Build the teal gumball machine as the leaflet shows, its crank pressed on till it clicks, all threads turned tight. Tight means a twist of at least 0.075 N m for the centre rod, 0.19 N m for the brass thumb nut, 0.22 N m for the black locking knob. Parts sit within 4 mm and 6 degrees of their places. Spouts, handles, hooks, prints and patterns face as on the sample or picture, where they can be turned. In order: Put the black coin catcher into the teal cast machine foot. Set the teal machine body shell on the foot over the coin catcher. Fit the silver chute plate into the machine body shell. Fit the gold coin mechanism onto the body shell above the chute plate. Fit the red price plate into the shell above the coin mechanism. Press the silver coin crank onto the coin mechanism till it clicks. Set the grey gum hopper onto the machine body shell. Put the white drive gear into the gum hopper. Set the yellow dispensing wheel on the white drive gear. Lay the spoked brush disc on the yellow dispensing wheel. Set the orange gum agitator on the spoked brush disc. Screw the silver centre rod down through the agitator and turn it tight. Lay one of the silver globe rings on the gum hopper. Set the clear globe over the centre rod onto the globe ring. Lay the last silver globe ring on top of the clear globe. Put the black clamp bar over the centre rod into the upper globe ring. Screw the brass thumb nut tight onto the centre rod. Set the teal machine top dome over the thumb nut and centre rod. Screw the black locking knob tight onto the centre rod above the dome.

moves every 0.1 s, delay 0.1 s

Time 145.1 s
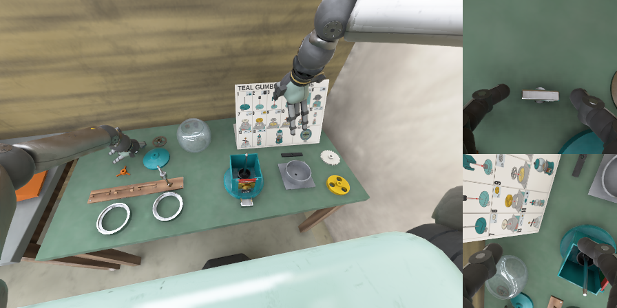C553 R547595371497594534542532415078t500451645i523602629m500547647r477602629e607513305 L374674385470582549586500552063t500541645i523399630m500461647r477398630e390568290

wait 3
Lt500497500m500504500r500499499
Lt500495500m500505500
Lm500505500
Lt500495500m500505500
Lt500495500m500505500
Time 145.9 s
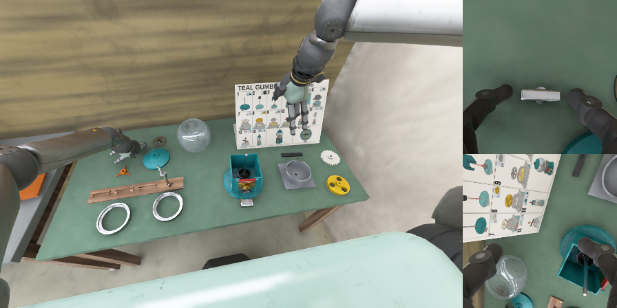C553 R547595371497594534542532415078t500451645i523602629m500547647r477602629e607513305 L374674385470582549586500552055t500538645i523399630m500465647r477399631e390568290

Lt500495500m500505500
Lt500495500m500505500
Lt500495500m500506500
Lt500494500m500506500
Lt500494500m500506500
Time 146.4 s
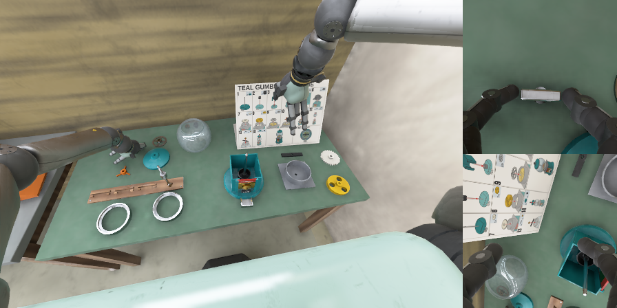C553 R547595371497594534542532415078t500451645i523602629m500547647r477602629e607513305 L374674385470582549586500552041t500531645i523399630m500472647r477399631e390568290

Lt500499499m500502499
Lt500496499i500500499m500508498r500499499
Lt500492497i500503502m500514495r500503502
Lt500488497i500506505m500518495r500506505
Li500506505m500516495r500507506
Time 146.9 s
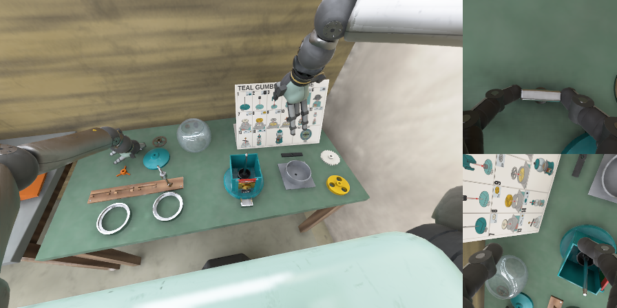C553 R547595371497594534542532415078t500451645i523602629m500547647r477602629e607513305 L374674385470582549586500552037t500529645i523403634m500475646r477402633e390568290

Li500505504m500517495r500506504
Li500504503r500504503
Lr500503502
Lr500505503
L500495499i500502501r500503502
L500487499r500503502
L502478499499499499500r500503502
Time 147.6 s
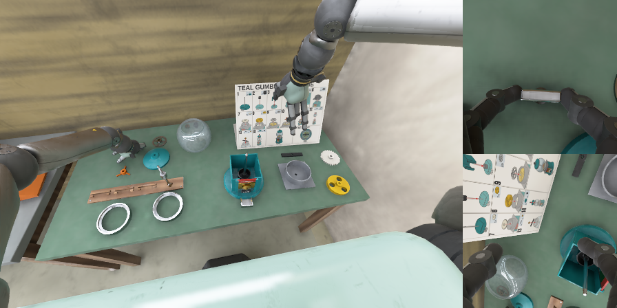C553 R547595371497594534542532415078t500451645i523602629m500547647r477602629e607513305 L374673385470582549586500552037t500529645i523411640m500475646r477412641e388566290

L505470498498497498500i500503501r500502501
L512464497496493496500i500504502
L518463494494489494500i500505503
L523464494493487493500i500506503r500501501
L524465494492486492500
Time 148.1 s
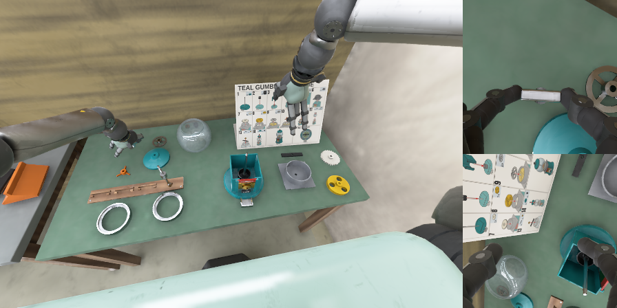C553 R547595371497594534542532415078t500451645i523602629m500547647r477602629e607513305 L380655384471587540579498562037t500529645i523416642m500475646r477414642e388555291

L524465493491486491500
L525467493491486492500i500503501r500497498
L527468493492485491500
L528473492493486491500
L530476491493486490500
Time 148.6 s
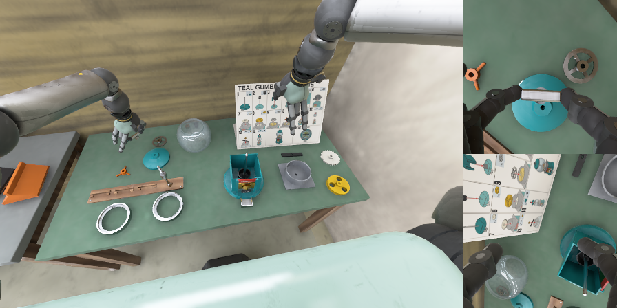C553 R547595371497594534542532415078t500451645i523602629m500547647r477602629e607513305 L394637380478596520559497581037t500529645i523422645m500475646r477414642e396547297

L532481490493486490500e521486511
L534484490494486490500e519484509
L535487490495486490500e513485505
L536491489496486489500e507488502
L536495488497486489500e504490501
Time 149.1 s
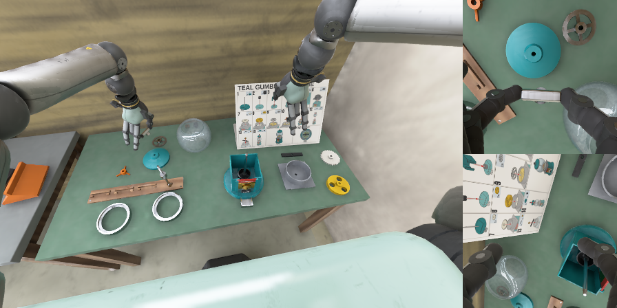C553 R547595371497594534542532415078t500451645i523602629m500547647r477602629e607513305 L413627375494600506534497594037t500529645i523422645m500475646r477414642e403539301

L537497488497486489500e501489499
L539499487497487488500e498492498
L539501487498487488500e492500496
L540503487498486488500e488508495
L540504487499486488500
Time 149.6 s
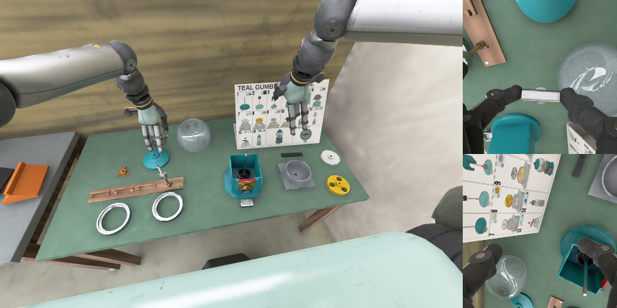C553 R547595371497594534542532415078t500451645i523602629m500547647r477602629e607513305 L435626369514599502508497600037t500529645i523422645m500475646r477414642e400537299

L539505487499486488500
L538507487500487489500
L539510487500487488500
L538512487501486488500
L537515488502486488500
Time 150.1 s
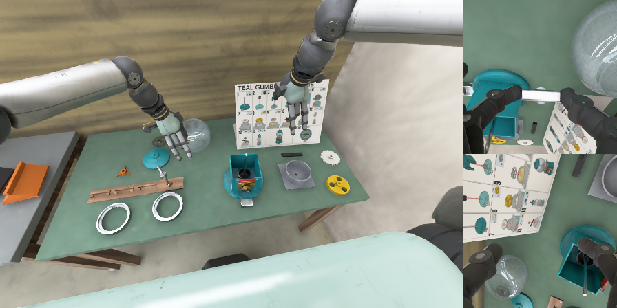C553 R547595371497594534542532415078t500451645i523602629m500547647r477602629e607513305 L457630362534594508481499598037t500529645i523422645m500475646r477414642e392548295

L535516488503487489500
L533516488503487490500
L526513491502490491500
L519510493502493493500
L511506496502496497500
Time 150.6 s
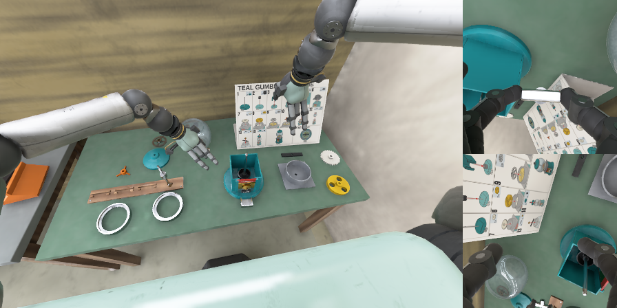C553 R547595371497594534542532415078t500451645i523602629m500547647r477602629e607513305 L474638357547586521459500591037t500529645i523422645m500475646r477413642e388561291

L505503497501498499500
L501501499
hold
hold
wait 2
B497496505
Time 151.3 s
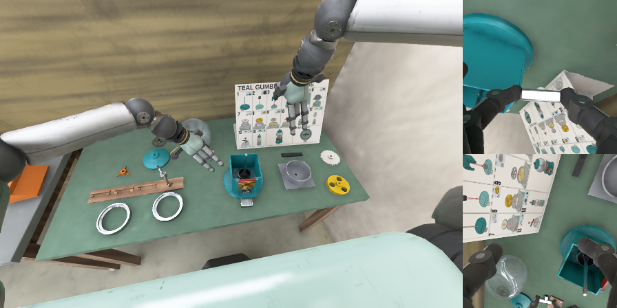C553 R547595371497594534542532415078t500451645i523602629m500547647r477602629e607513305 L476639357548584523456500590037t500529645i523422645m500475646r477413642e388562291

B492489514
B485480525
B480472534
L502499498500500500500 B475465543
L501500499 B471459550
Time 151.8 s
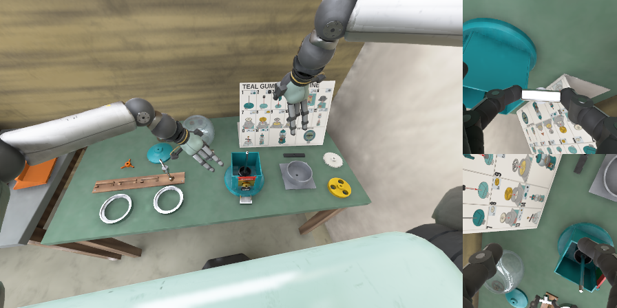C553 R547595371497594534542532415078t500451645i523602629m500547647r477602629e608513305 L477639357548584523457500590036t500529645i523422645m500475646r477413642e389562287

B468454557
B466450562
B464447566
B463445568
B464445567
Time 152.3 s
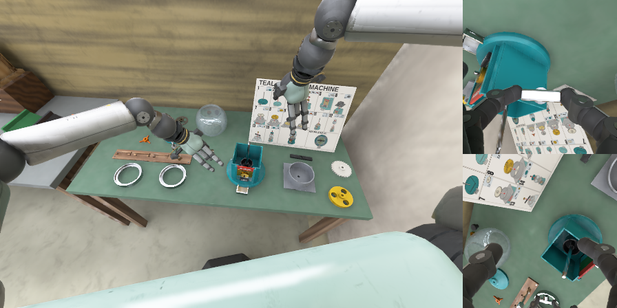C553 R547595371497594534542532415078t500451645i523602629m500547647r477602629e608513306 L476639357548584523456500590036t500529645i523422645m500475646r477413642e389562286

B463445568
B464447565
B467452559
B469455556
B473462548
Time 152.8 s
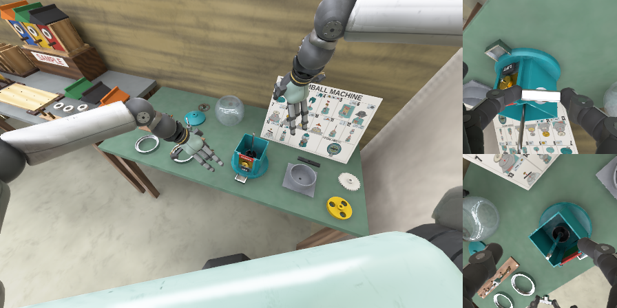C553 R547595371497594534542532415078t500451645i523602629m500547647r477602629e607513306 L476639357548584523456500590036t500529645i523422645m500475646r477413642e389562287

B477468540
B482475531
B487482523
B493490513
hold
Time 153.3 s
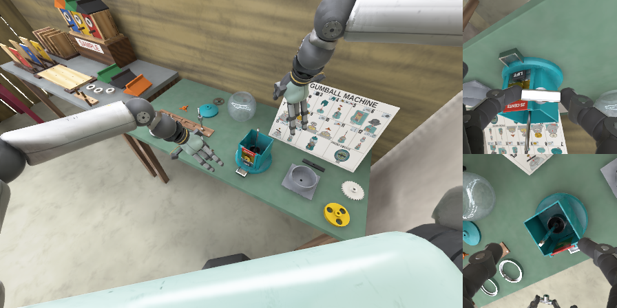C553 R547595371497594534542532415078t500451645i523602629m500547647r477602629e606513305 L476639357548584523456500590036t500529645i523422645m500475646r477413642e388562291

hold
hold
hold
hold
hold
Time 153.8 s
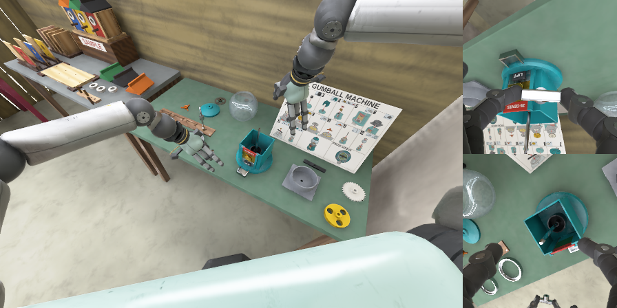C553 R547595371497594534542532415078t500451645i523602629m500547647r477602629e607513305 L476639357548584523456500590036t500529645i523422645m500475646r477413642e388562291

hold
hold
L506504497501498498500
L513508496503495497500
L521512494505491495500
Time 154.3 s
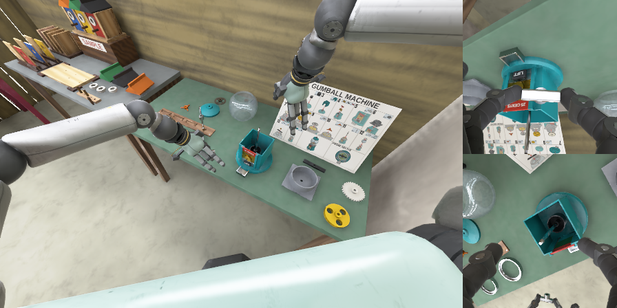C553 R547595371497594534542532415078t500451645i523602629m500547647r477602629e607513305 L479641356549583526453500588036t500529645i523422645m500475646r477413642e388564290

L528515493506488493500
L532519491507487491500
L534520491508487491500
L535520490508486491500
L535520491508486491500e516536493
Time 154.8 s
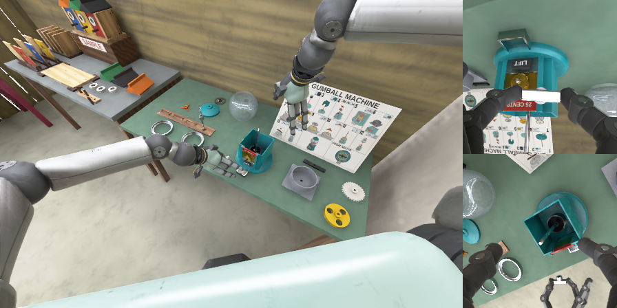C553 R547595371497594534542532415078t500451645i523602629m500547647r477602629e607513305 L497650353552570549433498574036t500529645i523422645m500475646r477413642e392582286

L532519492508487491500e518534493
L529517492507488492500
L522513493505490494500
L515509495504493496500
L507505497
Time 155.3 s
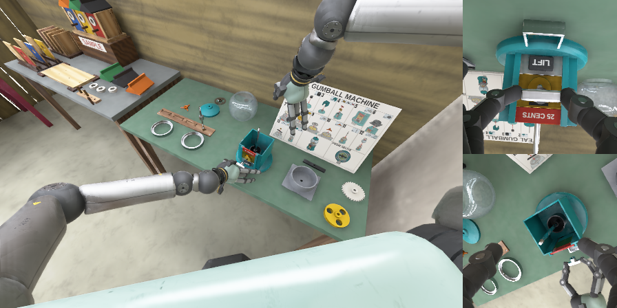C553 R547595371497594534542532415078t500451645i523602629m500547647r477602629e607513305 L510658350548558566419500559036t500529645i523422645m500475646r477413642e401597283

hold
hold
L501505505
L503508511
L505507512
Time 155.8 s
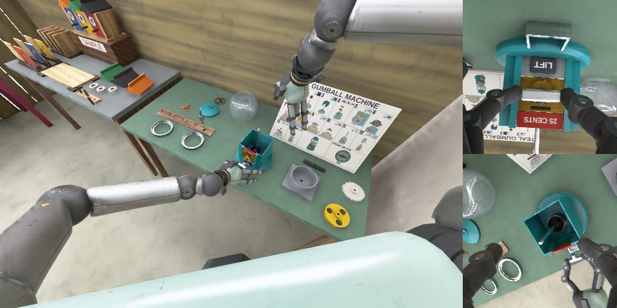C553 R547595371497594534542532415078t500451645i523602629m500547647r477602629e607513305 L511660352548558566419500558036t500529645i523422645m500475646r477413642e403598284

L506504510
L503502506
L501500501
hold
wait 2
L501500501
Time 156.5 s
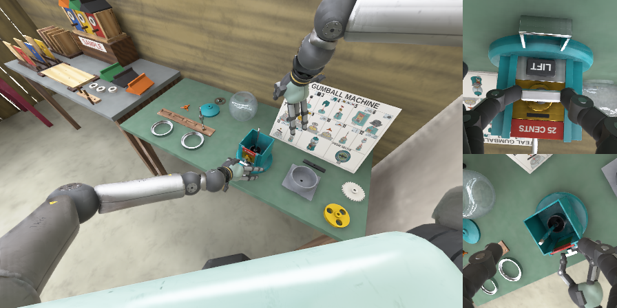C553 R547595371497594534542532415078t500451645i523602629m500547647r477602629e607513305 L513661355548558566419500559036t500529645i523422645m500475646r477413642e406598285

L502500502
L503499503
L503500503
L503500503
L503500503
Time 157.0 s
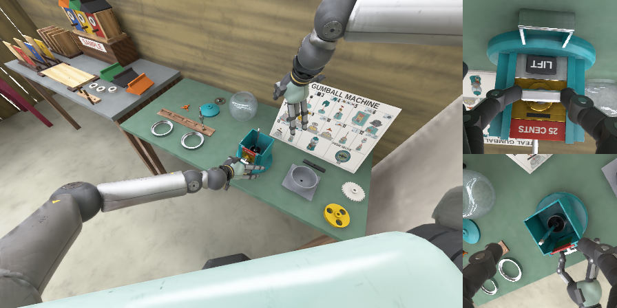C553 R547595371497594534542532415078t500451645i523602629m500547647r477602629e607513305 L514661357548558566419500559036t500529645i523422645m500475646r477413642e408598286

L503500503
L502501502
L501501501501500500500
L500500499500500500500
L499500499500500500500
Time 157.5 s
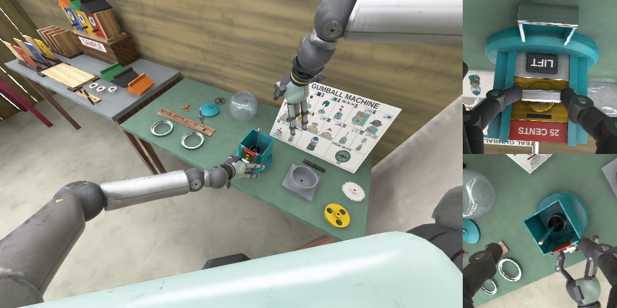C553 R547595371497594534542532415078t500451645i523602629m500547647r477602629e607513305 L515661358548558566419500559036t500529645i523422645m500475646r477413642e409598287

hold
hold
hold
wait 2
L501501501
L502501503
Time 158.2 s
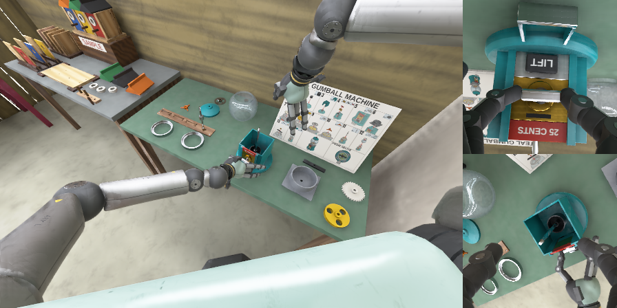C553 R547595371497594534542532415078t500451645i523602629m500547647r477602629e607513305 L515661358548557566419499559036t500529645i523422645m500475646r477413642e409598287

L502500502
L500500499
hold
hold
hold
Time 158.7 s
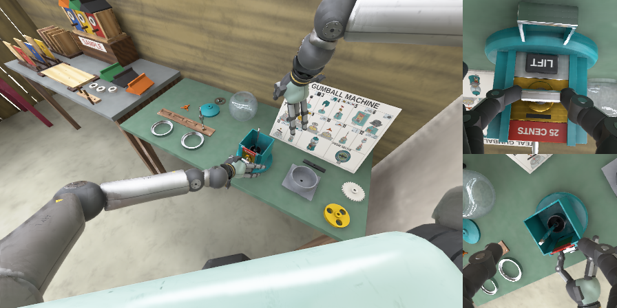C553 R547595371497594534542532415078t500451645i523602629m500547647r477602629e607513305 L515661358548558566419499559036t500529645i523422645m500475646r477413642e409599286

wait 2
Rt500498500i500499501m500501500r500499501
Rt500492502i500493506m500508501r500493506
Rt500484502i500482512m500517501r500482512
Rt500477500i500475515m500523500r500475515
Ri500478512m500516499r500478512
Rt500489499m500512498
Rt500492498
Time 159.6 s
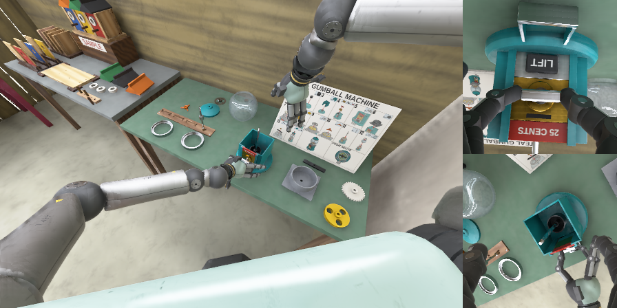C553 R547595371497594534542532415122t500430646i523578645m500569647r477578644e607513305 L515661358548558566419499559036t500529645i523422645m500475646r477413642e409599286

Rt500496499
hold
R500502500t500505500i500495501m500496500r500495501
R500505502500498501500t500509500i500492500m500492500r500492500
R499508504500497502500t500512500i500489500m500489500r500489500
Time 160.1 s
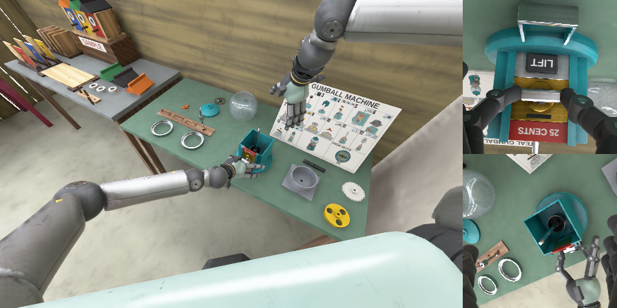C553 R547595372497594534542532415126t500428645i523572647m500572647r477572647e607514305 L515661358548557566419499559036t500529645i523422645m500475646r477413642e409599287

R500510506500496502500t500510500i500489500m500489500r500489500
R500514508500495503500t500508500i500489500m500489500r500489500
R499517510500494504500t500506500i500489500m500489500r500489500
R499519513500493504500t500505500i500489500m500489500r500489500
R499521514499492504500t500505499i500489500m500489500r500489500
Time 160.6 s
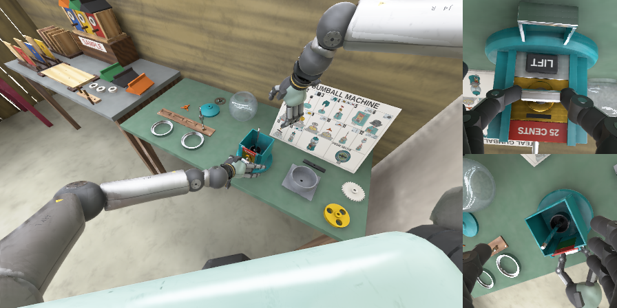C553 R546603377488594533548534419096t500440646i523555647m500555647r477555647e609519306 L515661358548558566419499559036t500529645i523422645m500475646r477413642e409599287

R499522514499492505500t500507499i500488500m500488500r500488500
R499522514500492505500t500508499i500488500m500488500r500488500
R499522515500492505500t500509500i500488500m500488500r500488500
R499522515500492505500t500509500i500488500m500488500r500488500
R499523514500492505500t500510500i500488500m500488500r500488500
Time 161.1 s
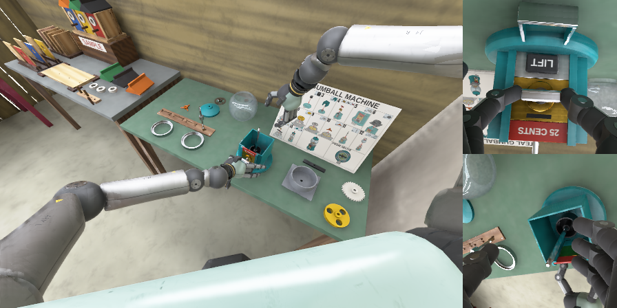C553 R546615385475593528557538427070t500450645i523538647m500538647r477538647e608528310 L515661358548558566419499559036t500529645i523422645m500475646r477413642e409599286

R499523514500492505500t500510500i500488500m500488500r500488500
R498523515500491505500t500510500i500488500m500488500r500488500
R498522515500492505500t500511500i500495500m500495500r500495500e489511510
R498523515499492505500t500511500i500495500m500495500r500495500
R498522514499492505500t500512500i500496500m500497500r500496500
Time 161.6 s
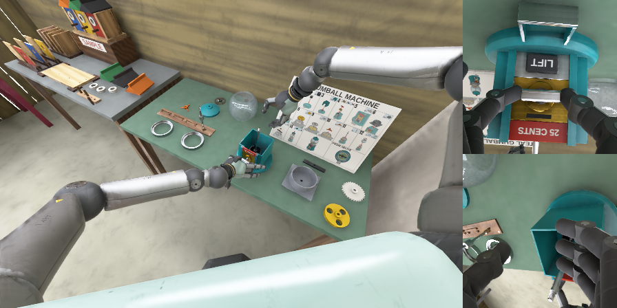C553 R545627394463590522564543436043t500463645i523524647m500523647r477524647e603535315 L515661358548558566419499559036t500529645i523422645m500475646r477413642e409599286

R499523514500492505500t500512500m500497500
R499523514500492505500t500501500i500499500r500499500
R498523513500492505500t500504499i500497499m500497499r500497499
R498522510500494504500t500502500i500499500m500499500r500499500
R498522507500496503500t500505500
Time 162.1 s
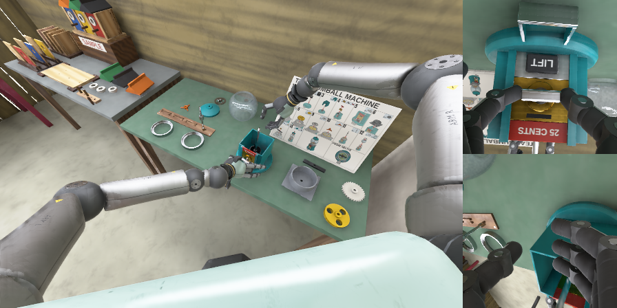C553 R544639402451586514569548446029t500472645i523520646m500520646r477520646e594546321 L515661358548558566419499559036t500529645i523422645m500475646r477413642e409599286

R498520504500497502500t500505500i500501500m500501500r500501500
R498518501500498501500t500502500i500499500m500499500r500499500
R498517499t500506498i500497499m500497499r500497499
R498515497t500501500i500501500m500501500r500501500
R498513497t500501500i500501500m500501500r500501500
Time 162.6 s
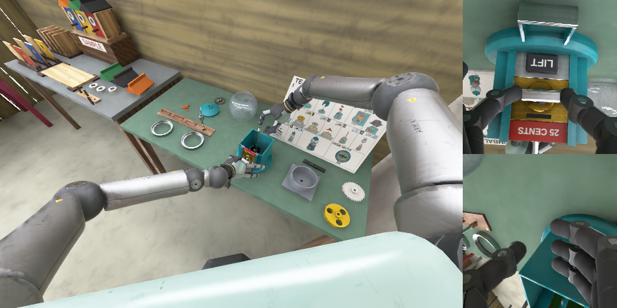C553 R542649403448585512570550449023t500478644i523518646m500518646r477518646e589554323 L515661358548558566419499559036t500529645i523422645m500475646r477413642e409599286

R499514497
R498513497
R498512497
R499509497
R500506498
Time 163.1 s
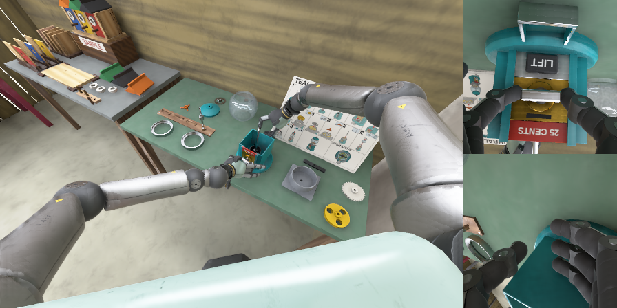C553 R542656402448585512570550449024t500478645i523520646m500520646r477520646e588558323 L515661358548558566419499559036t500529645i523422645m500475646r477413642e409599286

hold
hold
hold
R499500498
R498500496
R497500495
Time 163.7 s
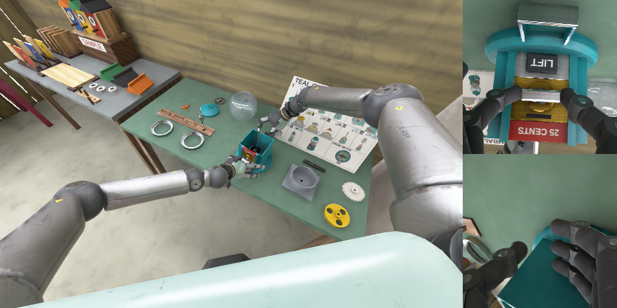C553 R541657402449585512570550449024t500478645i523520646m500520646r477520646e588558323 L515661358548558566419499559036t500529645i523422645m500475646r477413642e409599286

R497500495
R498500496
R497500496
R497500495
R497500495
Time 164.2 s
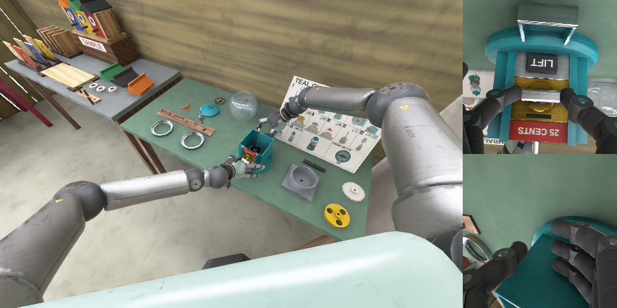C553 R540657400449585512570550449024t500478645i523520646m500520646r477520646e590557323 L515661358548557566419499559036t500529645i523422645m500475646r477413642e409599286

R497500496
R497500495
R500500499 L500500499
hold
hold
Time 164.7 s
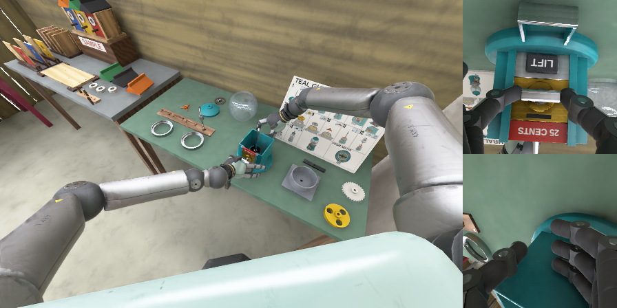C553 R540657399449585512570550449024t500478645i523520646m500520646r477519646e590557323 L515661358548558567419499559036t500529645i523422645m500475646r477413642e409598286

hold
Rr500501500
hold
R499500499r500501501 Lt500483495i500498499m500524492r500497498
R499500498 L500501500t500473490i500497499m500538482r500496497
R498500497r500501501 L501501501t500468486i500498499m500544476r500497498
Li500501500
R497501496 L502500502m500544476r500498499
Li500502501
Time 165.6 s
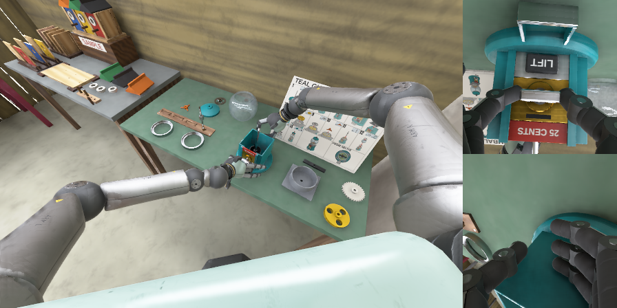C553 R540657399449585512570550449024t500478645i523520646m500520646r477520647e591556322 L515661358548558566419499559035t500527644i523421644m500475646r477412641e409599286

Lt500470487m500545476
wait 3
R496501495 L503500502
R496501494 L503500503
R495501494 L503500503
Rr500502500 L503500503
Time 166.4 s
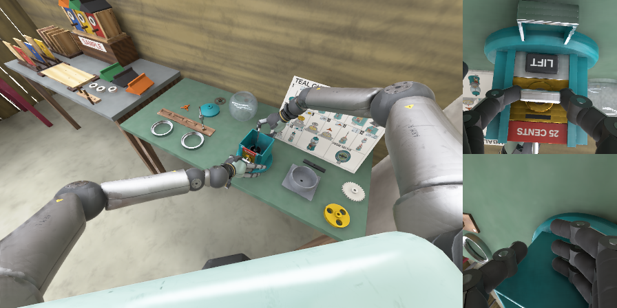C553 R540657399449585513570550449024t500478645i523520646m500520646r477519647e591556322 L516661358548558566419499559035t500527644i523422645m500475646r477411640e409599287

R495501494
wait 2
R497501496 L501500502
R498501498 L501500501
R500501500499500501500 L500500500
R501501501 L499500499
